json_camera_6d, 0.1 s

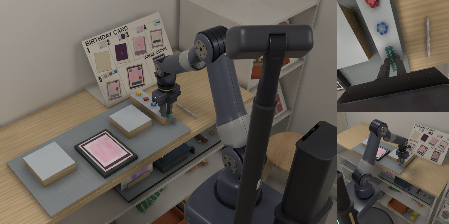R -7 3 1702, 0 77 64, 75 -43 51, 20. Base. Camera 1152, 0 -77 -64
{"arm": {"position": [-0.007, 0.003, 1.702], "rotation": [-0.666, -0.480, 0.572, 0.746, -0.427, 0.511], "gripper": 0.020}, "base": [0.000, 0.000, 0.000]}

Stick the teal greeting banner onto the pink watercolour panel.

{"arm": {"position": [-0.008, 0.003, 1.702], "rotation": [-0.665, -0.478, 0.574, 0.747, -0.425, 0.512], "gripper": 0.016}, "base": [0.000, 0.000, 0.000]}
